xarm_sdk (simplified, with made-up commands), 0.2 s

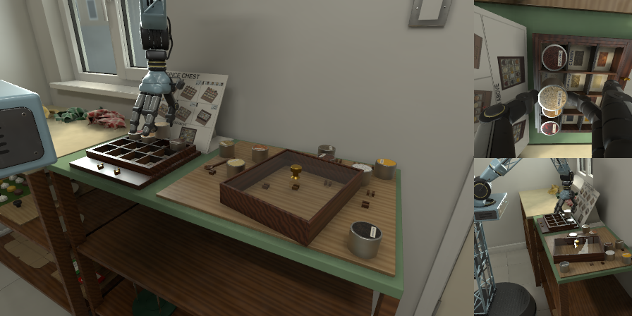R 612 340 117, -4 -1 -100, -98 -21 4, 48, tips 0 -37 175, 30 102 174, 0 35 178, -30 98 176. Base. Camera 95 -457 381, 69 60 -40, 66 -76 0
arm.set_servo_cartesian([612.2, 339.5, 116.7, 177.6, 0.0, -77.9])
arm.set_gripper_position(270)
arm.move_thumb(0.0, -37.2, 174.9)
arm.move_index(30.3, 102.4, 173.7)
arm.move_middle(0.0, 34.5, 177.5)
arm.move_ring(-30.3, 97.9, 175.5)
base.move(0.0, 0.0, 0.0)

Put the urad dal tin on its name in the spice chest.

arm.set_servo_cartesian([612.2, 339.6, 107.0, 177.8, 0.2, -77.9])
arm.set_gripper_position(189)
arm.move_thumb(0.0, -4.4, 164.2)
arm.move_index(30.3, 108.2, 169.7)
arm.move_middle(0.0, -12.2, 156.7)
arm.move_ring(-30.3, 97.8, 175.6)
